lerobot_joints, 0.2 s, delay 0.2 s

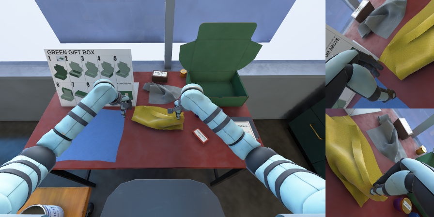R joints 32 18 -35 96 55 -106 70, 453 -72 889, -25 0 -97, 95 18 -25, 0, tips 13 34 106, 14 46 106, 5 38 53. L joints 31 29 -29 89 63 -92 48, 492 176 875, -26 -1 -97, -94 25 25, 42, tips 13 -10 105, 18 -69 106, 4 -61 103. Torso joints 343. Base. Head 0 52. Camera 87 0 1464, 58 0 -81, 0 -100 0
{"right_j1.pos": 32.4, "right_j2.pos": 17.6, "right_j3.pos": -35.4, "right_j4.pos": 95.8, "right_j5.pos": 55.3, "right_j6.pos": -106.3, "right_j7.pos": 70.1, "right_grip.pos": 0, "right_thumb_x.pos": 12.5, "right_thumb_y.pos": 33.8, "right_thumb_z.pos": 105.9, "right_index_x.pos": 13.6, "right_index_y.pos": 45.8, "right_index_z.pos": 106.2, "right_middle_x.pos": 5.3, "right_middle_y.pos": 37.8, "right_middle_z.pos": 53.0, "left_j1.pos": 31.4, "left_j2.pos": 29.3, "left_j3.pos": -28.9, "left_j4.pos": 88.9, "left_j5.pos": 62.9, "left_j6.pos": -91.9, "left_j7.pos": 48.2, "left_grip.pos": 52, "left_thumb_x.pos": 12.6, "left_thumb_y.pos": -10.5, "left_thumb_z.pos": 104.9, "left_index_x.pos": 17.5, "left_index_y.pos": -69.3, "left_index_z.pos": 105.8, "left_middle_x.pos": 3.6, "left_middle_y.pos": -61.2, "left_middle_z.pos": 103.1, "t1.pos": 343.0, "forward.pos": 0.0, "left.pos": 0.0, "turn_left.pos": 0.0, "pan.pos": -0.1, "tilt.pos": 52.1}

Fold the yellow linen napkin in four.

{"right_j1.pos": 32.4, "right_j2.pos": 17.6, "right_j3.pos": -35.4, "right_j4.pos": 95.7, "right_j5.pos": 55.3, "right_j6.pos": -106.3, "right_j7.pos": 70.1, "right_grip.pos": 0, "right_thumb_x.pos": 13.6, "right_thumb_y.pos": 51.4, "right_thumb_z.pos": 100.0, "right_index_x.pos": 16.6, "right_index_y.pos": 30.0, "right_index_z.pos": 99.5, "right_middle_x.pos": 5.3, "right_middle_y.pos": 37.8, "right_middle_z.pos": 52.9, "left_j1.pos": 31.4, "left_j2.pos": 29.3, "left_j3.pos": -28.9, "left_j4.pos": 88.9, "left_j5.pos": 62.9, "left_j6.pos": -91.9, "left_j7.pos": 48.2, "left_grip.pos": 74, "left_thumb_x.pos": 12.6, "left_thumb_y.pos": 9.5, "left_thumb_z.pos": 103.9, "left_index_x.pos": 13.2, "left_index_y.pos": -89.3, "left_index_z.pos": 104.4, "left_middle_x.pos": 5.2, "left_middle_y.pos": -36.3, "left_middle_z.pos": 65.3, "t1.pos": 343.0, "forward.pos": -0.2, "left.pos": -0.2, "turn_left.pos": 0.0, "pan.pos": -0.1, "tilt.pos": 52.1}
